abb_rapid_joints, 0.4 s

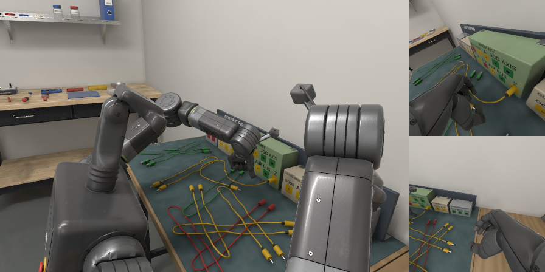R joints 1 108 64 104 -66 84 -125, 436 -314 272, 9 47 -88, 99 -17 0, 25, tips 15 27 124, 21 66 125, 4 67 125, -12 68 122, -28 69 109. L joints 137 14 -109 89 87 -104 150, 590 94 74, 30 -6 -95, -21 -98 0, 14, tips 17 -27 106, 17 -67 108, 6 -44 74, -10 -40 66, -21 -39 60. Torso joints 119. Base. Camera 57 -568 531, 44 83 -35, 89 -46 2
T_ROB_R: MoveAbsJ [1.1,107.8,63.6,103.6,-66.0,84.2,-125.2], vmax, fine, tool0;
T_ROB_R: g_MoveTo 24.9;
T_ROB_R: Set_thumb [14.8,26.9,124.4];
T_ROB_R: Set_index [21.0,66.4,125.2];
T_ROB_R: Set_middle [4.1,67.1,125.4];
T_ROB_R: Set_ring [-12.4,67.6,121.7];
T_ROB_R: Set_little [-27.7,69.4,109.4];
T_ROB_L: MoveAbsJ [136.9,13.7,-108.5,89.0,86.8,-104.1,150.1], vmax, fine, tool0;
T_ROB_L: g_MoveTo 13.6;
T_ROB_L: Set_thumb [17.0,-26.6,106.4];
T_ROB_L: Set_index [17.2,-66.9,108.2];
T_ROB_L: Set_middle [6.4,-43.5,73.8];
T_ROB_L: Set_ring [-9.7,-40.1,65.9];
T_ROB_L: Set_little [-21.2,-39.2,59.8];
Set_torso [119.5];
Set_base [0.0,0.0,0.0];

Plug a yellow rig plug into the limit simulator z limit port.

T_ROB_R: MoveAbsJ [0.9,107.6,63.5,103.6,-66.1,84.2,-125.3], vmax, fine, tool0;
T_ROB_R: g_MoveTo 25.0;
T_ROB_R: Set_thumb [14.6,26.9,124.6];
T_ROB_R: Set_index [20.9,66.6,125.2];
T_ROB_R: Set_middle [4.1,66.5,125.9];
T_ROB_R: Set_ring [-12.5,67.8,121.8];
T_ROB_R: Set_little [-27.7,69.3,109.4];
T_ROB_L: MoveAbsJ [137.8,35.1,-107.1,113.6,73.6,-87.1,130.0], vmax, fine, tool0;
T_ROB_L: g_MoveTo 13.7;
T_ROB_L: Set_thumb [16.3,-26.5,106.4];
T_ROB_L: Set_index [16.8,-66.8,108.1];
T_ROB_L: Set_middle [6.4,-43.7,73.7];
T_ROB_L: Set_ring [-9.8,-40.4,65.6];
T_ROB_L: Set_little [-21.6,-39.7,59.2];
